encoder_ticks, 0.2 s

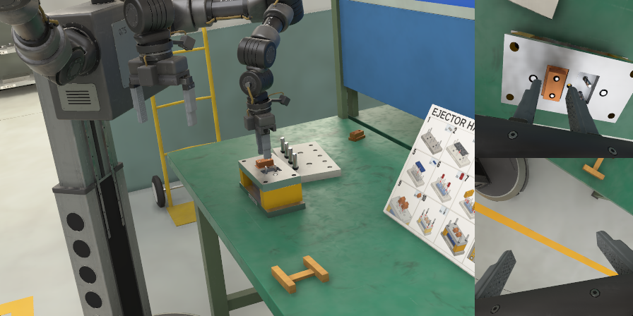R joints 149 51 -136 123 -76 31 -111, 412 -390 1221, 0 0 -100, 99 -13 0, 110. L joints 93 14 -114 117 -67 -8 50, 415 111 951, 0 0 -100, 64 -77 0, 35. Torso joints 836. Base. Camera 1012 -1415 1568, -38 85 -36, 92 36 -11
3748,2630,502,3446,1185,2396,779,110,3108,2206,746,3374,1281,1960,2619,35,836,0,0,2048

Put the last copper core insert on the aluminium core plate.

3751,2626,504,3443,1184,2401,780,110,3158,2277,745,3404,1281,1998,2512,40,833,0,0,2048
